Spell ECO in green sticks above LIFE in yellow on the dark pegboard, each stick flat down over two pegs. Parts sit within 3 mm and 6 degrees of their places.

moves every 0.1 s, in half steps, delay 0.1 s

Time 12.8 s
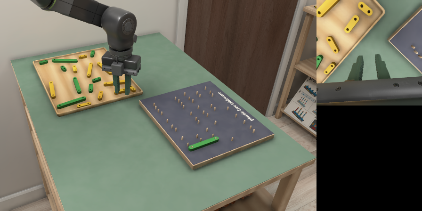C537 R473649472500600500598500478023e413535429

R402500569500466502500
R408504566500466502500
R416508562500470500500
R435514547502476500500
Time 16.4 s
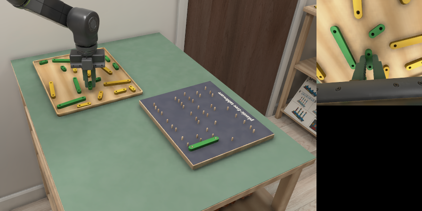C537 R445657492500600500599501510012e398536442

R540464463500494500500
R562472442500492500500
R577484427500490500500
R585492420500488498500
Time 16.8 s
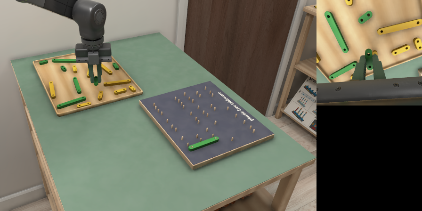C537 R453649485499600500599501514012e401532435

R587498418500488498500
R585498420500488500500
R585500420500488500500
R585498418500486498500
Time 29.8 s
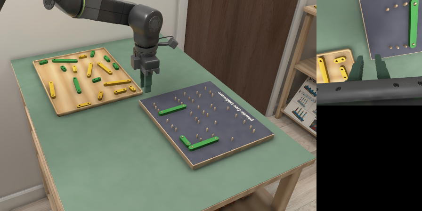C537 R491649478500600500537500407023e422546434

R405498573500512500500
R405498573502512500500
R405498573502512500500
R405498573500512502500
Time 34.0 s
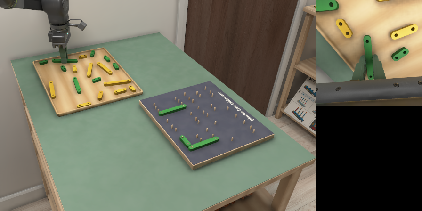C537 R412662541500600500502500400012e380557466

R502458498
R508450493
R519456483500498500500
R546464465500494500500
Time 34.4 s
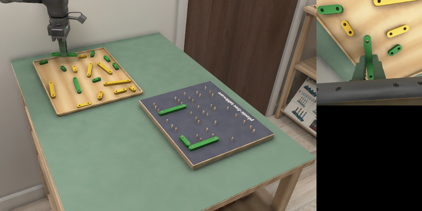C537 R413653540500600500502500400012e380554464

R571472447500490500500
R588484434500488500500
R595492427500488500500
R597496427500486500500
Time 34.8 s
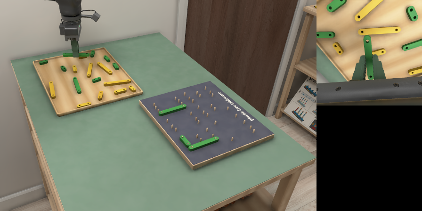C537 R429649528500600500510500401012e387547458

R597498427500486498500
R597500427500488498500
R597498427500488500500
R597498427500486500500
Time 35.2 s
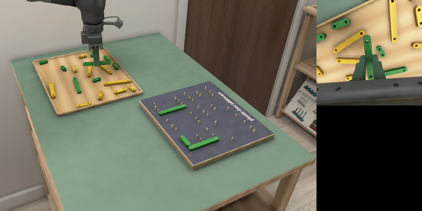C537 R451649512500600500520500402012e398544450

R597498427500486500500
R595498427500486498500
R595500427498486498500
R595498427498488500500
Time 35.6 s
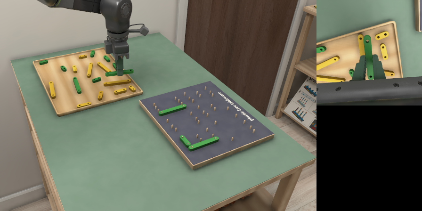C537 R473649496500600500531500405012e410544443

R597498427500488500500
R595500427500486498500
R593502429500486498500
R588504434500488500500
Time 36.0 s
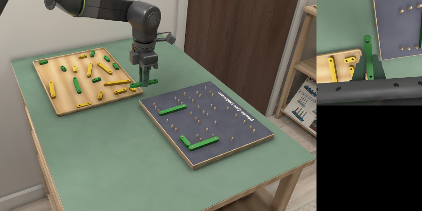C537 R495649480500600500540500409012e423548437

R576510441500490500500
R549514461500494498500
R523516480500496498500
R508510493
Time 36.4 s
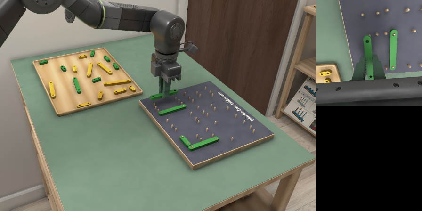C537 R509652470500600500546500411012e433555432

hold
hold
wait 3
R494496500
hold
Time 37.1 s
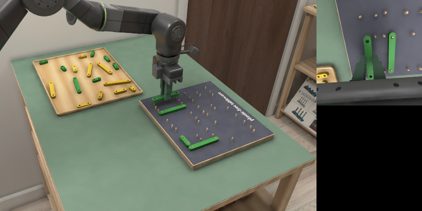C537 R510653469500600500547500412012e434556432

R496498500
hold
hold
R498502498
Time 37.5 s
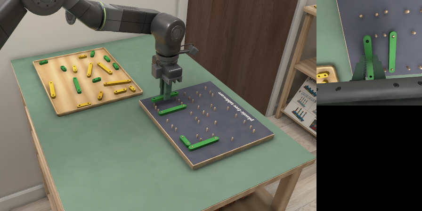C537 R509653469500600500547500412012e434556432

R498508498
R498512498
R498514498
R498514498
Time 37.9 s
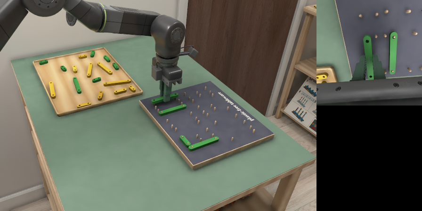C537 R509655469500600500547500412012e434556432

R498514500
R498508500
hold
hold
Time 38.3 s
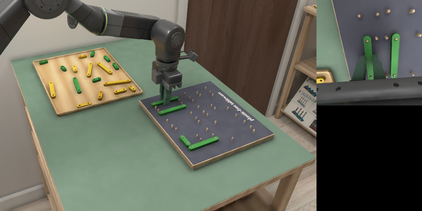C537 R510658469500600500547500412012e435558432

R498498498500500500511
hold
hold
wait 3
R496494500
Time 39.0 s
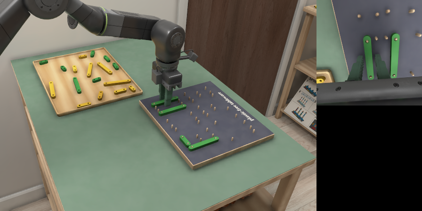C537 R510658469500600500547500412023e435558432

R496480500
R496464500
R490464503
R477474512
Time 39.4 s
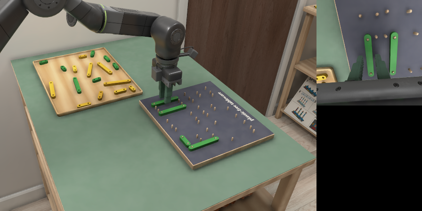C537 R509654469500600500547500412023e434556432

R448482528500498500500
R421486543500496500500
R403488555500496500500
R394494557500496500500
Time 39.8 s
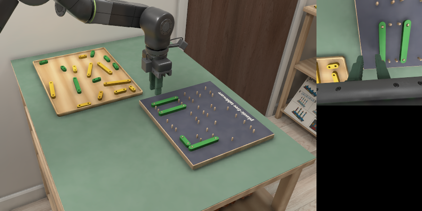C537 R499650475500600500548500412023e427550434

R392498557500494500500
R392498559
R392498559500496500500
R392498559500494500500
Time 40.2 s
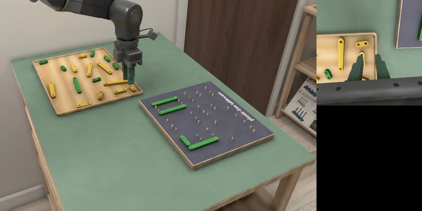C537 R476649489500600500551500414023e413543439

R392496559502494500500
R392498559
R394498559500496502500
R394498559500494502500
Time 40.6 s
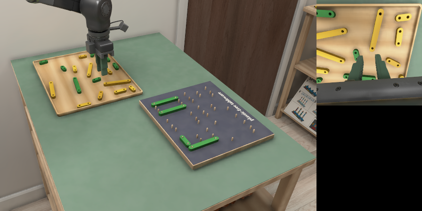C537 R452649502501600500554500416023e400539444

R394500559500494500500
R394500557500496500500
R394498557500496500500
R394498559502494502500
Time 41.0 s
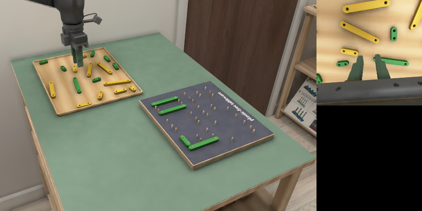C537 R429649515500600499557499418023e388539450

R394500559502494502500
R396502557500496500500
R401506555500496500500
R415512548
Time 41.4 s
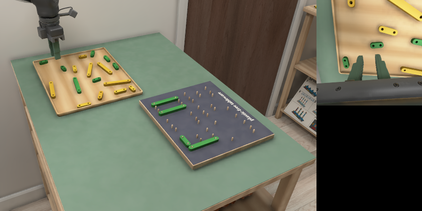C537 R405650529500600500560499420023e375542456

R444516530500498502500
R471518514
R490510505502498500500
hold
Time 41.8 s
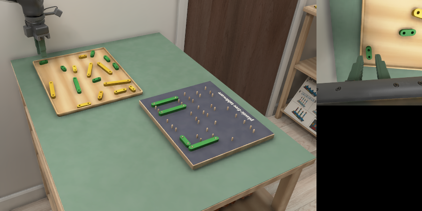C537 R392653536500600499562499421023e369546461

hold
hold
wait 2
R502498496
R504498496
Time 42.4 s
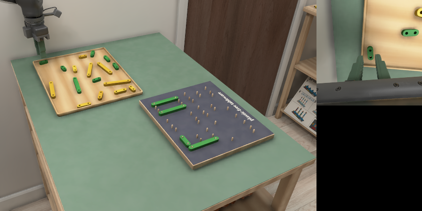C537 R391654537500600500562500422023e368546461

hold
hold
hold
R496502502511502509500
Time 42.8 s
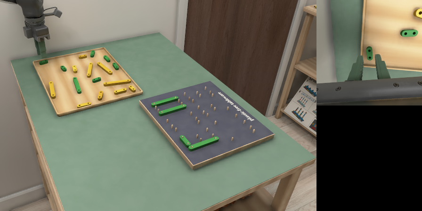C537 R392654536500600500562500422023e369546461

R493504509521502517500
R489506513532500524500
R483508519538500529500
R487506517534502528500
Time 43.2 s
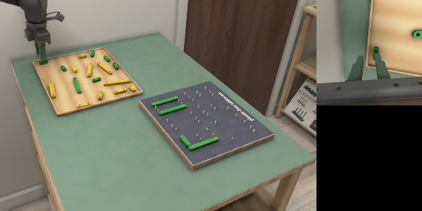C537 R389655539486597518560523423023e371544458

R491504511525502520500
R494506506515502511500
R496510504
R498508500
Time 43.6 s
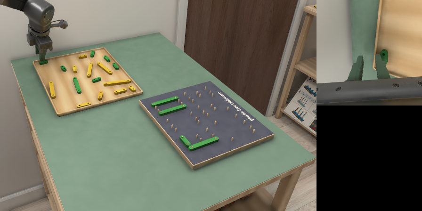C537 R388657542475591534555542428023e376542456

R502502496
R505500490
R507500487
R507498489
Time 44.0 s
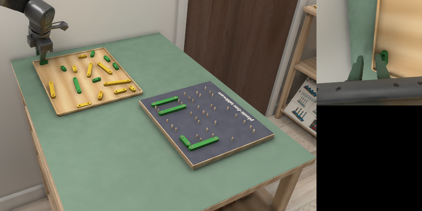C537 R388658541475591533555542428023e376543457

hold
R502490496496498496500
R500482496487498491500
R505482488475500482500
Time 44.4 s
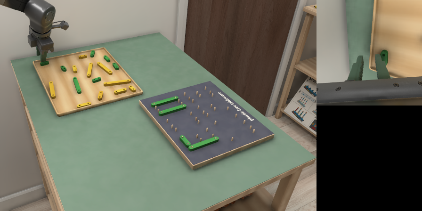C537 R389657540476592531556539427023e376542456

R514488477464500472500
R520494475462500469500
R520498475466502472500
R513500483479502483500
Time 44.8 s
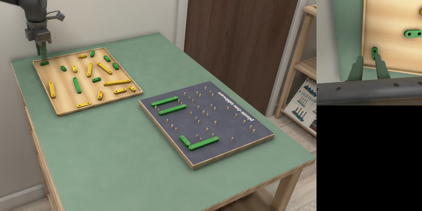C537 R392655536495600506561508421023e371544458

hold
hold
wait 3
R498500498
hold
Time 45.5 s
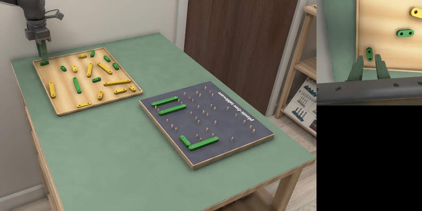C537 R393655535500600500560500420023e370546460

hold
hold
R502510496
R502522496
R502528496
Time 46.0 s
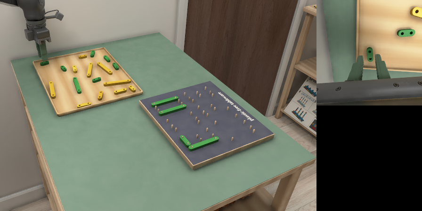C537 R393656534500600500560500420023e369546461

R500524498
R500514498
hold
hold
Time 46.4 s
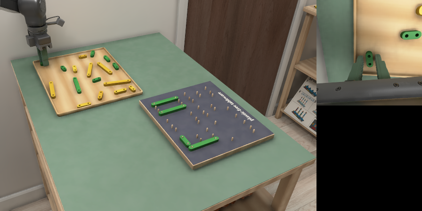C537 R393661534500600500560500420023e370549462

R500498498500500500476
hold
hold
hold
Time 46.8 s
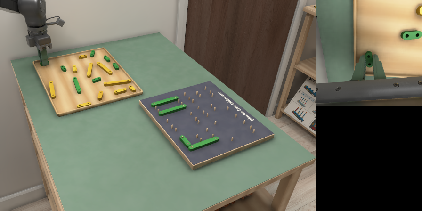C537 R393661534500600500560500420013e370549462

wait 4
R502498498
hold
hold
hold
R500478498
R502458496500498500500
R507452491500496500500
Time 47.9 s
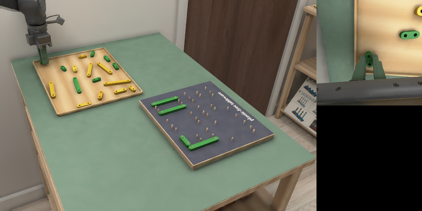C537 R393659534500600500561500420013e370548462

R521456485500494500500
R546464467500484500500
R573472449500474500500
R590484436500468500500
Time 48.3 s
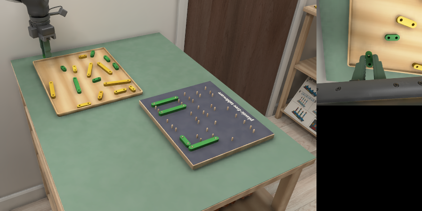C537 R401650529500600500568500427013e372542457

R598492431500464500500
R600496431500464500500
R597498429500464500500
R597498429500464498500
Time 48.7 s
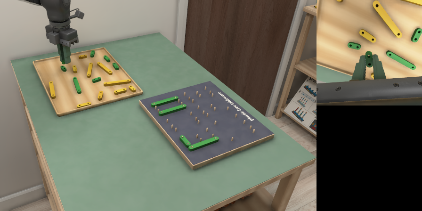C537 R422649515499600500585501447013e383537450

R598498431500464498500
R598500431500464500500
R599500429500464500500
R597498429498462498500
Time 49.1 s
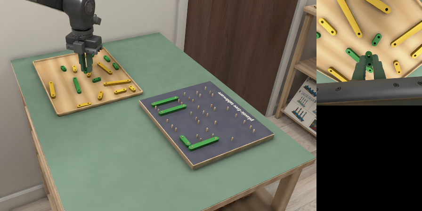C537 R444649499499600500596501473013e394535443

R598498431498462498500
R598498431500464500500
R598498431500464500500
R595498429500464498500
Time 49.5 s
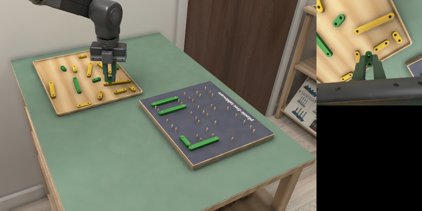C537 R466649484499600500600501501013e406536437

R596500431500464498500
R598500431500464498500
R596500433500464500500
R588504436500466500500
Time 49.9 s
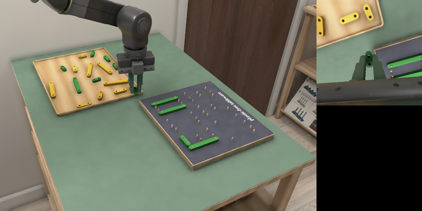C537 R488649469500600500596500528013e419540430

R576510445500470498500
R550514463500480498500
R525516480500490498500
R508508493
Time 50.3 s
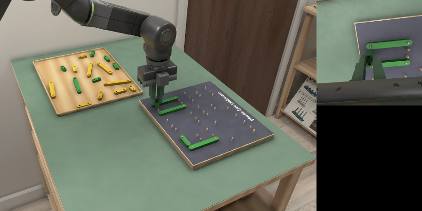C537 R503652459500600500589500546013e429546426

R500502498
R496498498500500500500
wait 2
R498504500
R496510498
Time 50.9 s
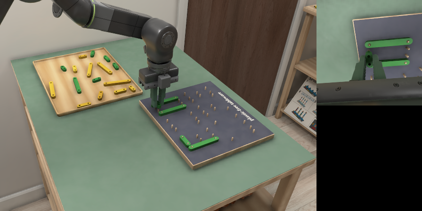C537 R503653458500600500589500546013e430546426

R496514498
R498514498
R498514500
R498514498
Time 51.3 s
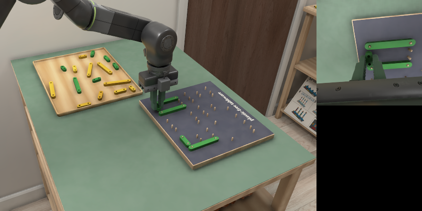C537 R503656458500600500589500546013e431548426

R498506498
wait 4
R496498500
hold
hold
hold
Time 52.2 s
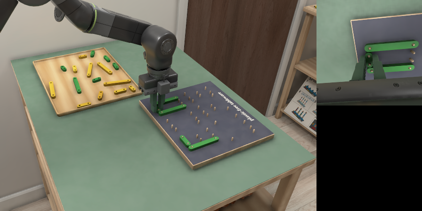C537 R503658458500600500589500546013e431549427

R496498498500500500511
hold
hold
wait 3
R498488500
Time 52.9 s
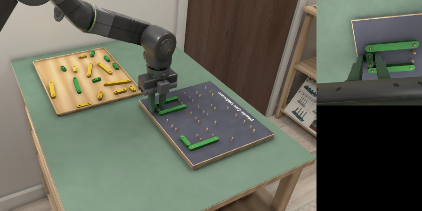C537 R503658458500600500589500546024e431548427

R498470500
R492462503
R484468507500498500500
R465480522
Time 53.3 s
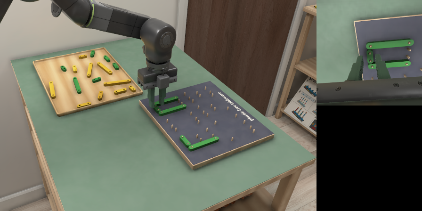C537 R502652459500600500588500547024e430546426

R439484544500498500500
R416488562500496500500
R403492571500494500500
R399496573
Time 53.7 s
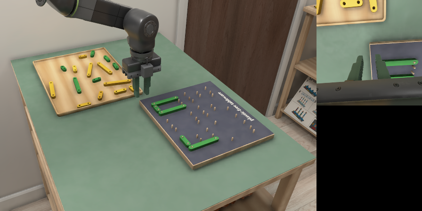C537 R488649470500600500587500549024e422541429

R397498573500496500500
R399498575502494500500
R399498575502494500500
R399498573500496500500
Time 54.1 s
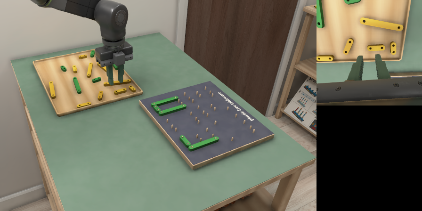C537 R465649486500600500585500552024e409537436

R399498573500496502500
R399500573500496502500
R399500573500494500500
R399498573500494500500
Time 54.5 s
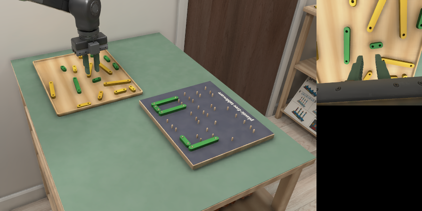C537 R443649503500600499584500555024e397537444

R399498575502496500500
R403504571502496502500
R410510564500496502500
R433514549500496500500
